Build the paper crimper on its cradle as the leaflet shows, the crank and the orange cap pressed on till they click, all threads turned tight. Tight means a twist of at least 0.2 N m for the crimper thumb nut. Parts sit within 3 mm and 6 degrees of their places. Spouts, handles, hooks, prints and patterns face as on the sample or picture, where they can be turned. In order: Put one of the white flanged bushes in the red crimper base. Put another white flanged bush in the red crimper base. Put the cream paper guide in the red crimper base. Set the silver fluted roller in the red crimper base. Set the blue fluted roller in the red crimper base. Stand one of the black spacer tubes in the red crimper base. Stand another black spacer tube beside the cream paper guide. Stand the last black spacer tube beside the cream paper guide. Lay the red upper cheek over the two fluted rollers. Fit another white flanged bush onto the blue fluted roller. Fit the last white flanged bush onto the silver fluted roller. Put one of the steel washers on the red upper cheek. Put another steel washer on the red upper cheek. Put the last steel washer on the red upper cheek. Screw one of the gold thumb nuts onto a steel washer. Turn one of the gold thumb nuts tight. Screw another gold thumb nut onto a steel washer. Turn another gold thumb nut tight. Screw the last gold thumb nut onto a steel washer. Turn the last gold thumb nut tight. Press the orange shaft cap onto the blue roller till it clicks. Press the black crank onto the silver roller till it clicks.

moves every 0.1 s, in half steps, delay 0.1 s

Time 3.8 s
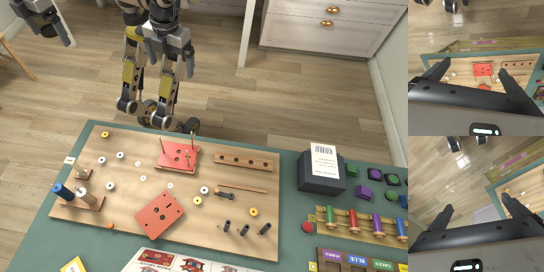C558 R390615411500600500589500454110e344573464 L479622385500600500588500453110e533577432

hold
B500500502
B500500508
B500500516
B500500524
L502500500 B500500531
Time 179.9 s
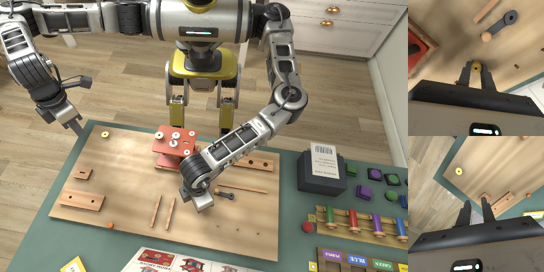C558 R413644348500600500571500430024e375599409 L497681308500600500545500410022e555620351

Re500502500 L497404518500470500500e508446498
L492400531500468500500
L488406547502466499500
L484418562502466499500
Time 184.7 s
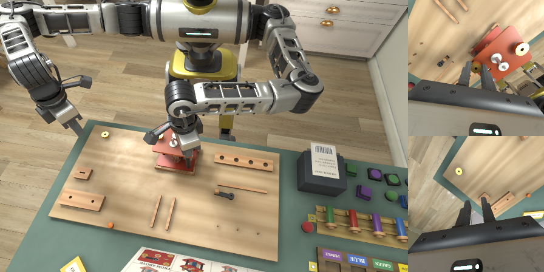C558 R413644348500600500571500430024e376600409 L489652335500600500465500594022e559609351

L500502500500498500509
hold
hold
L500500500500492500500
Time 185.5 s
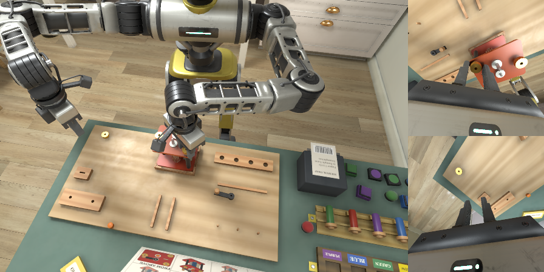C558 R413644348500600500571500430024e375599409 L489652335500600500430500572031e559608351

L500498500500394500500e498490501
L500500500500394500500
L499500498500392500500
L500500500500392500500
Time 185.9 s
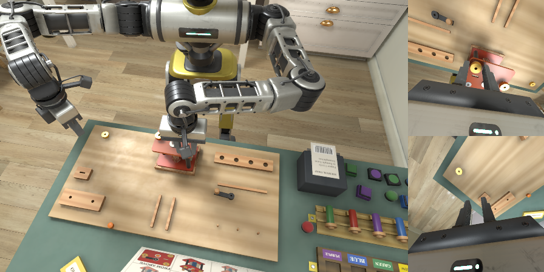C558 R413644348500600500571500430024e376600409 L489652335500600500400500502031e559608351

L500500500500394500500
L501500502500394500500e500494500
L500500500500394500500
L500500500500394500500
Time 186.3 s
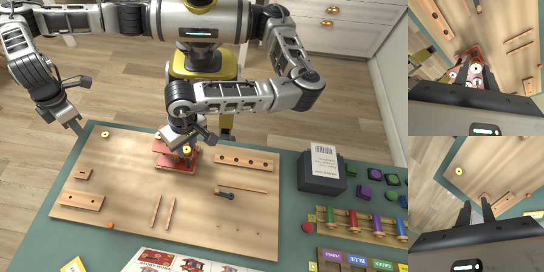C558 R413644348500600500571500430024e375599409 L489652335500600499435500424031e559607351

L500502500500394500500e498492501
L500500500500394500500
L500498500500394500500
L500500500500392500500
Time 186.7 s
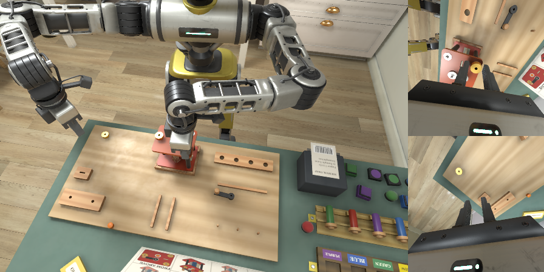C558 R413644348500600500571500430024e376600409 L489652335500600500508500400031e559606351

L500500500501392502500
L500500500501394502500e504494501
L500500500500394500500
L500500500500394500500
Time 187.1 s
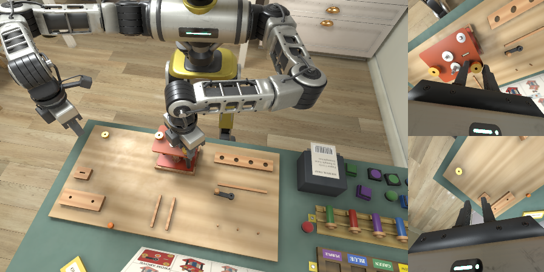C558 R413644348500600500571500430024e375599409 L489652335500600500576500435031e559605351

L500500500500394500500e502492501
L500500500500394500500
L500500500500394500500
L500500500500394500500
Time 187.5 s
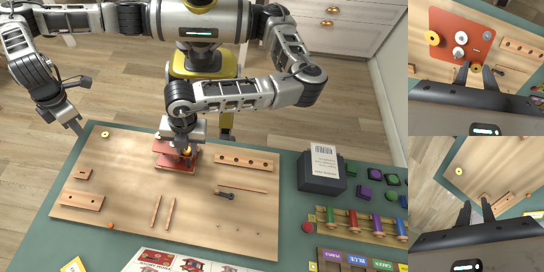C558 R413644348500600500571500430024e375599409 L489652335500600500600500498031e559604351

L500500500501392502500e502490501
L500500500501392502500
L500500500500394500500
L500500500500402500500
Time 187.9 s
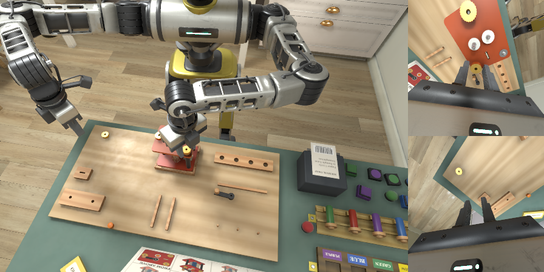C558 R413644348500600500571500430024e376599409 L489652335500600500572500569031e560603351

L500500500500436500500
hold
hold
L500500500500500500480
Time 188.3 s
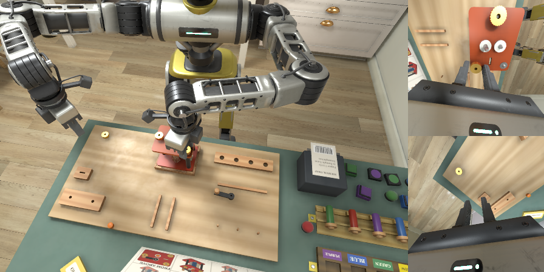C558 R413644348500600500571500430024e376599409 L489652335500600500541500591031e560602351

hold
hold
hold
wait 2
L500500500500544500500e498494501
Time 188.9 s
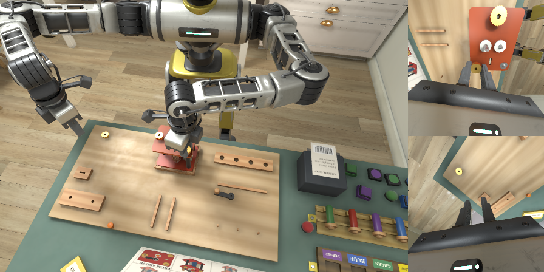C558 R413644348500600500571500430024e376599409 L489652335500600500541500591022e560602351

L500500500500588500500
L500500500500606500500
L500500500500606500500
L500500500500606500500
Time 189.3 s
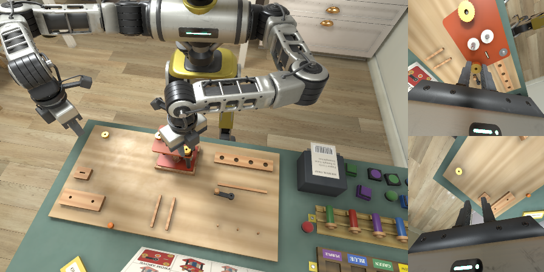C558 R413644348500600500571500430024e376599409 L489652335500600500590500543022e559603351

L500500500500606500500e500502500
L500500500500606500500
L500500500500606500500
L500500500500608500500
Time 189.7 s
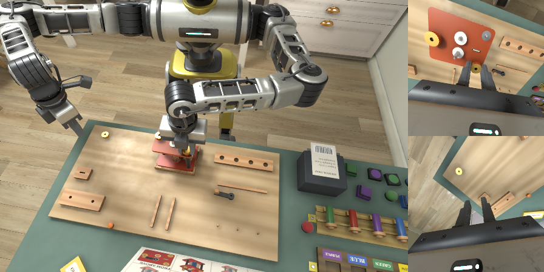C558 R413644348500600500571500430024e376600409 L489652335500600500594500467022e559605351

L500500500500608500500e500500500
L500500500500606500500
L500500500500606500500
L500500500500606500500
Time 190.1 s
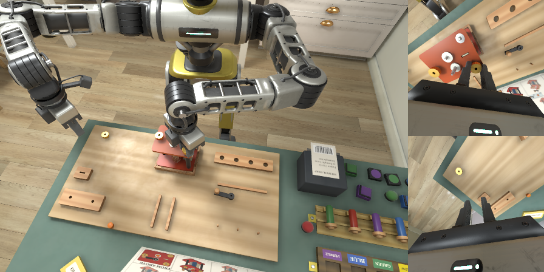C558 R413644348500600500571500430024e376600409 L489652335500600500552500415022e559605351

L500500500500606500500
L500500500500606500500e500500500
L500500500500608500500
L500500500498608501500
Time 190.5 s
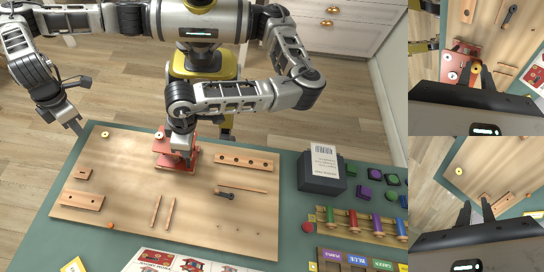C558 R413644348500600500571500430024e376600409 L489652335500600500477500403022e559606351

L500500500500606500500
L498500501500606500500
L498500501500606500500e500500500
L500500500500606500500
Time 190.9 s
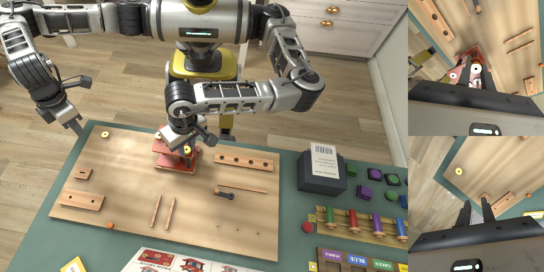C558 R413644348500600500571500430024e376600409 L489652335500600500415500447022e559608351

L500500500500606500500
L500500500500608500500
L500500500500608500500e500498500
L500500500500606500500
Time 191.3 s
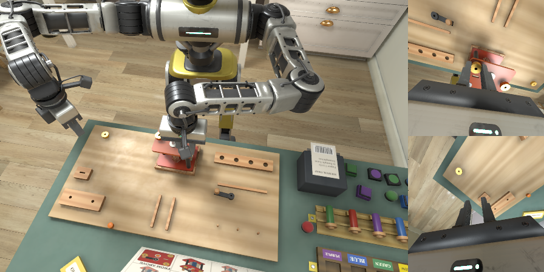C558 R413644348500600500571500430024e375599409 L489652335500600500403500523022e559609351

L500500500500606500500
L500500500500606500500
L500500500500600500500
L500500500500564500500
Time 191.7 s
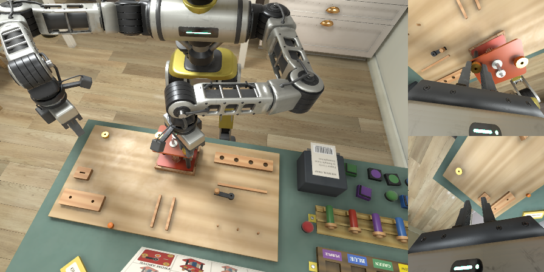C558 R413644348500600500571500430024e375599409 L489652335500600500447500585022e559609351

hold
hold
L500500500500500500500
L500500500500500500510
L500500500500500500509
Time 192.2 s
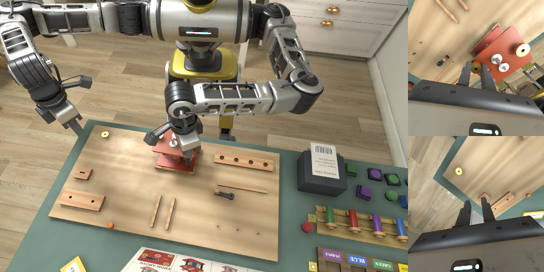C558 R413644348500600500571500430024e375599409 L489652335500600500464500593022e559610351

hold
hold
L500500500500492500500
L500500500500456500500e502490501
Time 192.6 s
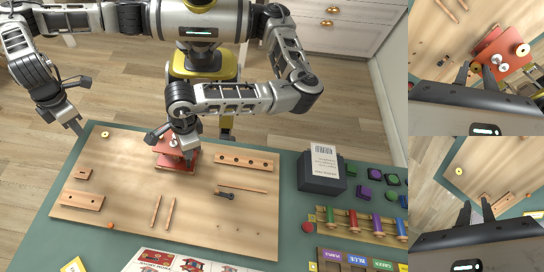C558 R413644348500600500571500430024e375599409 L489652335500600500464500593031e559609351

L500500500500418500500
L500498500500398500500
L500498500500394500500
L500500500500394500500
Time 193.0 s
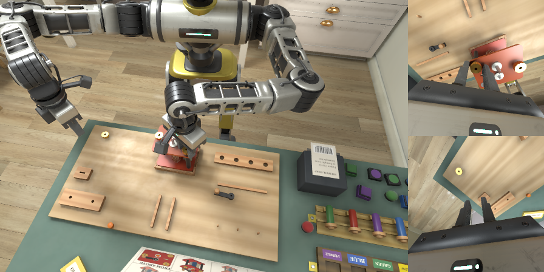C558 R413644348500600500571500430024e376600409 L489652335500600500423500564031e559608351

L500500500500394500500e500494500
L500500500500392500500
L500500500500392500500
L500502500500394500500
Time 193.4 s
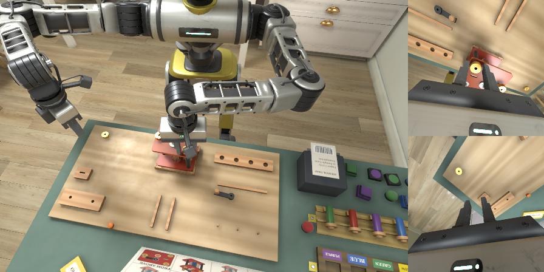C558 R413644348500600500571500430024e376599409 L489652335500600500400500491031e559608351

L500500500500394500500e500496500
L500500500500394500500
L500500500500394500500
L500502500500392500500e502492501
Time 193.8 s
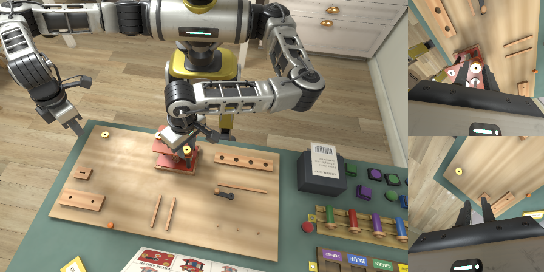C558 R413644348500600500571500430024e375599409 L489652335500600500436500423031e559607351

L500500500500392500500
L500498500500394500500
L500498500500394500500
L500500500500394500500e502490501
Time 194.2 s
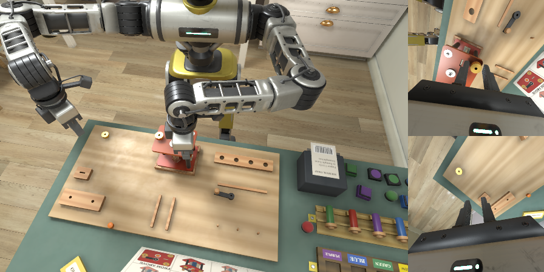C558 R413644348500600500571500430024e376599409 L489652335500600500519500402031e559606351

L500500500500394500500
L500500500500392500500
L500500500501392502500
L500500500501394502500
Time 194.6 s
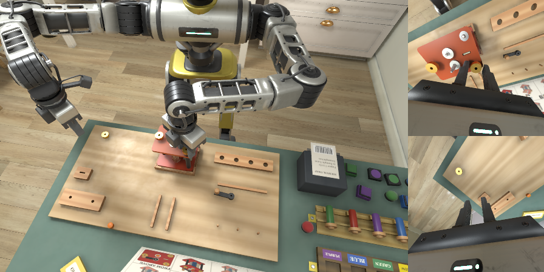C558 R413644348500600500571500430024e376599409 L489652335501600500577499436031e559605351

L500500500500394500500e502492501
L500500500500394500500
L500500500500394500500
L500500500500394500500
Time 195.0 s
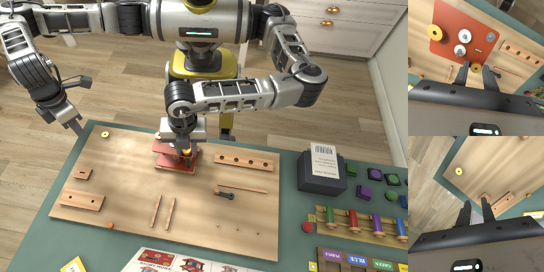C558 R413644348500600500571500430024e375599409 L489652335500600500600500509031e559604351

L500500500500392500500e501488502
L500500500500392500500
L500500500500400500500
L500500500500438500500
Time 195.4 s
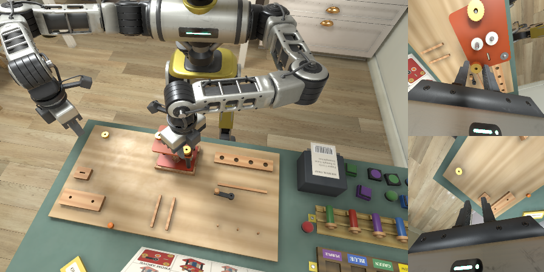C558 R413644348500600500571500430024e376599409 L489652335500600500557500582031e559602351

L500500500500476500500
hold
L500500500500500500480
hold
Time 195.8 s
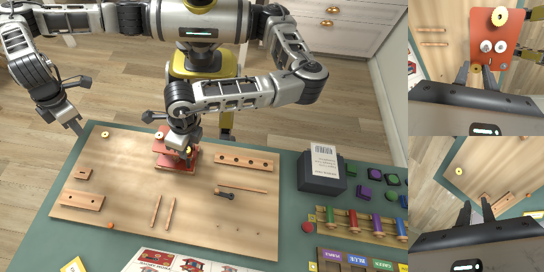C558 R413644348500600500571500430024e376599409 L489652335500600500540500592030e559602351

hold
hold
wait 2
L500500500500544500500
L500500500500588500500
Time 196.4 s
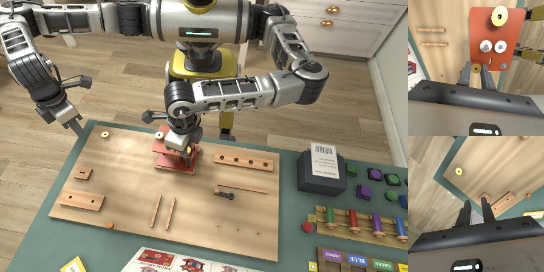C558 R413644348500600500571500430024e376599409 L489652335500600500550500586022e559602351

L500500500500606500500e500500500
L500500500500606500500
L500500500500608500500
L500500500500608500500
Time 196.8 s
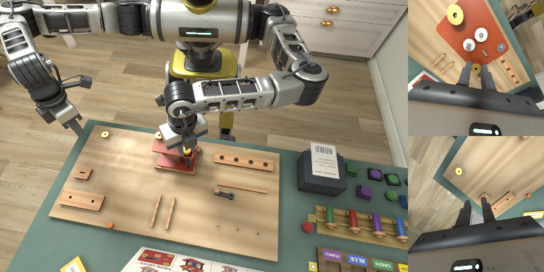C558 R413644348500600500571500430024e375599409 L489652335500600500594500535022e559603351

L500500500500606500500
L500500500500606500500e500500500
L500500500500608500500
L500500500500608500500
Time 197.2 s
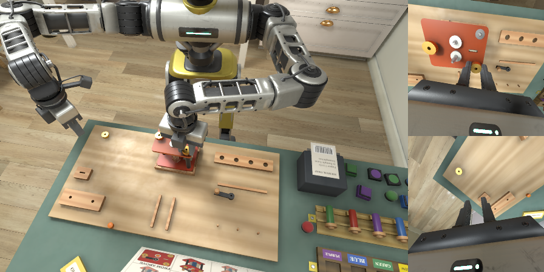C558 R413644348500600500571500430024e376599409 L489652335500600500591500459022e559605351

L500500500500606500500
L500500500500606500500
L500500500500608500500e500500500
L500500500500608500500
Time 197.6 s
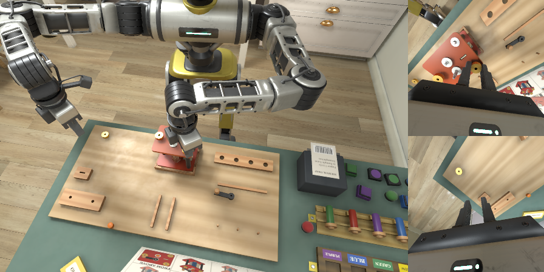C558 R413644348500600500571500430024e376599409 L489653335500600500535500406022e559606351

L500500500500606500500
L500500500500606500500
L500500500500606500500
L498500501500608500500e500500500
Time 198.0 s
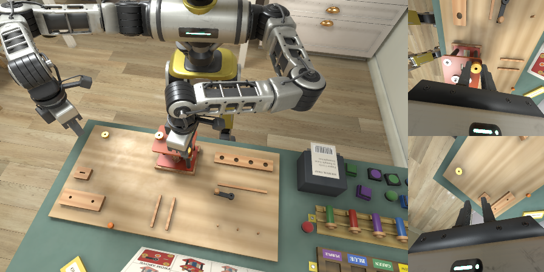C558 R413644348500600500571500430024e376600409 L489653335500600500458500409022e559607351

L500500500500608500500
L500500500500606500500
L500500500500606500500
L500500500498608501500e500500500
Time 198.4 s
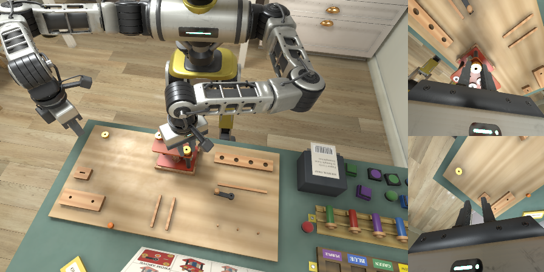C558 R413644348500600500571500430024e375599409 L489653335500600500406500465022e559608351

L500500500498608501500
L500500500500606500500
L500500500500606500500
L500500500500608500500e500500500
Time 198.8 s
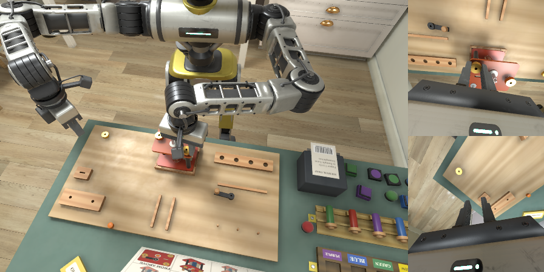C558 R413644348500600500571500430024e376600409 L489653335500600500409500541022e559609351

L500500500500608500500
L500500500500600500500
L500500500500562500500
L500500500500524500500
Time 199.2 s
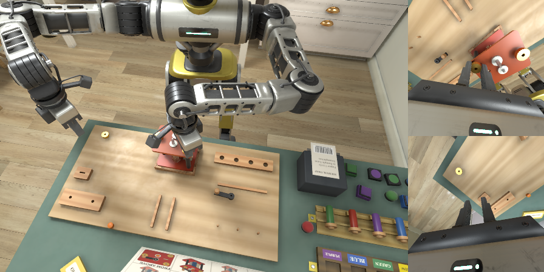C558 R413644348500600500571500430024e376599409 L489653335500600500460500592022e559609351

hold
hold
L500500500500500500510
L500500500500500500509
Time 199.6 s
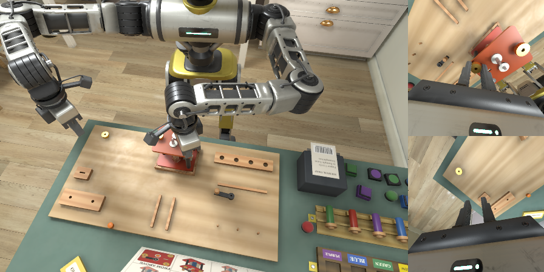C558 R413644348500600500571500430024e375599409 L489653335500600500465500594022e559609351

hold
hold
L500500500500492500500
L500500500500456500500
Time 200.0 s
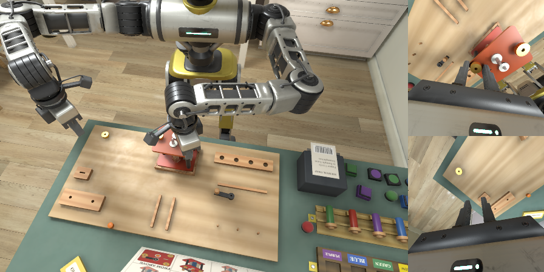C558 R413644348500600500571500430024e375599409 L489653335500600500464500593031e559609351

L500500500500416500500e500494500
L500500500500398500500
L500500500500394500500
L500500500500394500500e500496500
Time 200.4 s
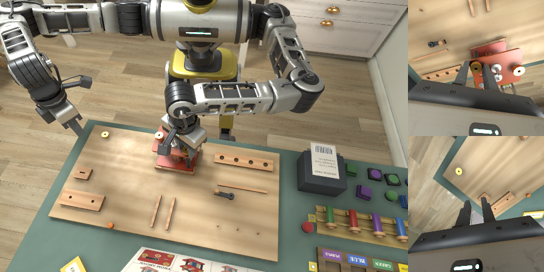C558 R413644348500600500571500430024e375599409 L489653335500600500418500557031e559609351

L500500500500394500500
L500500500500392500500
L500500500500392500500e498492501
L500500500500394500500
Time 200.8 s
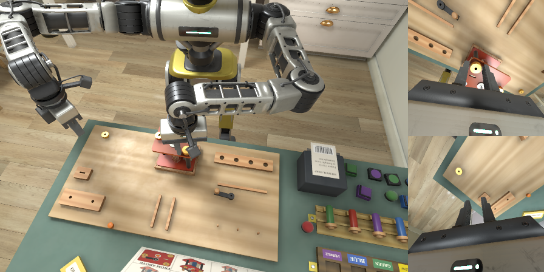C558 R413644348500600500571500430024e375599409 L489653335500600500404500472031e559608351

L500498500500394500500
L500500500500394500500
L500500500500394500500
L500500500500392500500e498490501
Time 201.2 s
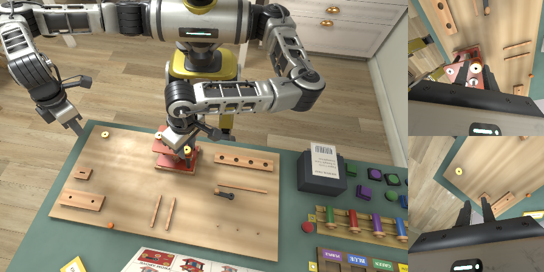C558 R413644348500600500571500430024e376600409 L489653335500600500451500413031e559608351

L500500500500392500500
L500500500500394500500
L500500500500394500500
L500500500500394500500
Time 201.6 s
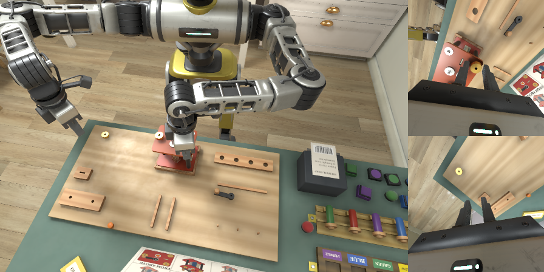C558 R413644348500600500571500430024e376600409 L489653335500600500527499404031e559606351

L500500500500394500500e502490501
L500500500501392502500
L500500500501392502500
L500500500500394500500
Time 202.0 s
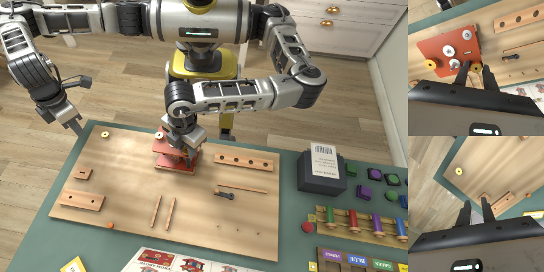C558 R413644348500600500571500430024e376599409 L489653335500600500582500443031e559605351

L500500500500394500500
L500500500500394500500e502490501
L500500500500394500500
L500500500500392500500
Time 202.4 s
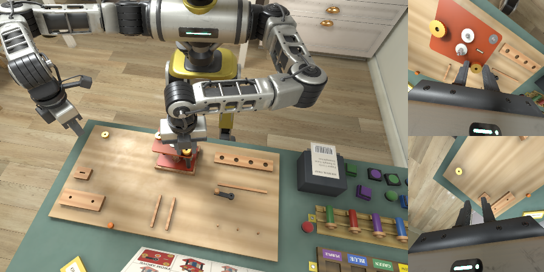C558 R413644348500600500571500430024e376599409 L489653335500600500598500518031e559604351

L500500500500392500500
L500500500500394500500e501488502
L500500500500402500500
L500500500501438502500
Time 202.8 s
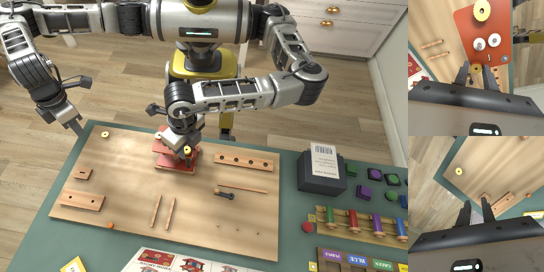C558 R413644348500600500571500430024e376599409 L489653335500600500550500586031e559602351

L500500500501476502500
L500500500500496500500
L500500500500500500480
hold
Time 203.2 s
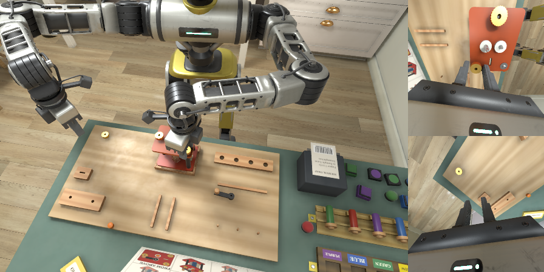C558 R413644348500600500571500430024e376599409 L489653335500600500541500591026e559602351

hold
hold
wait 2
L500500500500544500500
L500500500500588500500
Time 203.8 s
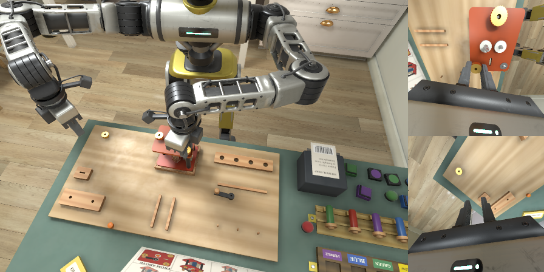C558 R413644348500600500571500430024e376599409 L489653335500600500544500590022e560602351

L500500500500606500500
L500500500498606501500e502504499
L500500500498606501500
L500500500500606500500
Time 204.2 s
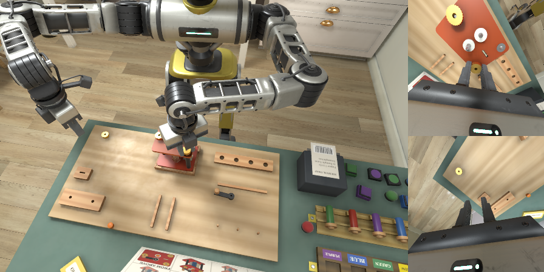C558 R413644348500600500571500430024e375599409 L489653335500600500594500534022e559604351

L500500500500606500500
L500500500500606500500e500502500
L500500500500608500500
L499500498500608500500
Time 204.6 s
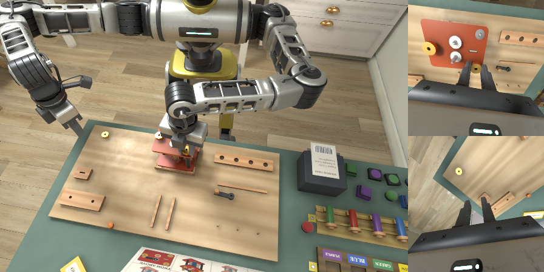C558 R413644348500600500571500430024e375599409 L489653335500600500591500458022e559605351

L499500498500606500500
L500500500498606501500e500498500
L498500501498606501500
L498500501500608500500
